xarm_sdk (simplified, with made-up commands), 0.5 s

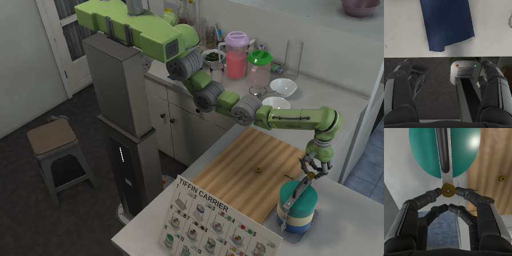R 149 -783 202, 0 0 -100, 6 100 0, 23, tips 17 -19 147, 18 20 146, -18 6 143, -18 -7 142. L 460 263 151, 0 0 -100, 0 -100 0, 126, tips 18 74 147, 18 -74 147, -18 -74 147, -18 74 147. Base. Camera -818 -1087 1253, 54 52 -66, 66 -75 -5
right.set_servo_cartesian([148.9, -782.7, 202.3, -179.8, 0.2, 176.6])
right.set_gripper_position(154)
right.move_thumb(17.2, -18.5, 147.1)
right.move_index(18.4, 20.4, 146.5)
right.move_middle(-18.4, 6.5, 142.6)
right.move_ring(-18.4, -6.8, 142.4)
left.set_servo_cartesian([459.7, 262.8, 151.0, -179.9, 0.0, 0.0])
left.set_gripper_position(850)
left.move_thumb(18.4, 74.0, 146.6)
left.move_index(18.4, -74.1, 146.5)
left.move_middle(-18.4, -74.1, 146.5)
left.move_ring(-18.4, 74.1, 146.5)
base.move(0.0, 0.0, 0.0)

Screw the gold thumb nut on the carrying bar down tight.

right.set_servo_cartesian([145.9, -775.6, 202.0, -179.8, 0.0, 196.8])
right.set_gripper_position(214)
right.move_thumb(17.3, -24.5, 146.3)
right.move_index(18.4, 24.0, 145.8)
right.move_middle(-18.4, 12.1, 142.6)
right.move_ring(-18.4, -12.4, 142.5)
left.set_servo_cartesian([459.3, 263.0, 151.2, -179.9, 0.0, 0.0])
base.move(-0.1, 0.0, -0.1)
